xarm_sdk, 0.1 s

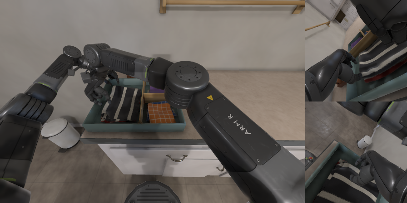R 442 238 91, 0 -26 -97, 1 97 -26, 22, tips 15 21 124, 15 73 125, 6 44 74, -10 40 66, -21 39 60. L 610 236 92, 16 -27 -95, 1 96 -27, 21, tips 15 -22 124, 15 -72 126, 6 -43 74, -10 -41 66, -21 -39 59. Base. Head 0 42. Camera 93 4 435, 72 0 -69, 0 -100 0
right.set_servo_cartesian([442.4, 237.6, 91.4, -164.8, 0.0, 179.7])
right.set_gripper_position(193)
right.move_thumb(14.8, 21.3, 124.3)
right.move_index(15.0, 72.7, 125.3)
right.move_middle(6.2, 43.5, 74.0)
right.move_ring(-9.8, 40.4, 66.4)
right.move_little(-21.3, 39.4, 59.8)
left.set_servo_cartesian([610.3, 236.5, 91.7, -164.2, 8.9, -177.9])
left.set_gripper_position(187)
left.move_thumb(14.7, -21.6, 124.2)
left.move_index(15.3, -72.3, 125.5)
left.move_middle(6.5, -43.2, 73.9)
left.move_ring(-9.9, -40.5, 65.6)
left.move_little(-21.0, -39.4, 59.4)
base.move(0.0, 0.0, 0.0)
head.move(0.1, 42.0)

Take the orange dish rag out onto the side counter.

right.set_servo_cartesian([442.4, 238.5, 114.2, -166.7, -0.1, 179.7])
right.set_gripper_position(200)
right.move_thumb(15.0, 21.1, 124.3)
right.move_index(14.5, 72.6, 125.3)
right.move_middle(6.6, 43.7, 74.6)
right.move_ring(-9.8, 40.4, 66.5)
right.move_little(-21.1, 39.4, 59.9)
left.set_servo_cartesian([609.7, 237.1, 114.2, -166.7, 8.9, -178.2])
left.set_gripper_position(197)
left.move_thumb(14.8, -21.4, 124.3)
left.move_middle(6.4, -43.2, 73.9)
left.move_ring(-9.9, -40.5, 65.3)
left.move_little(-21.6, -39.4, 59.8)
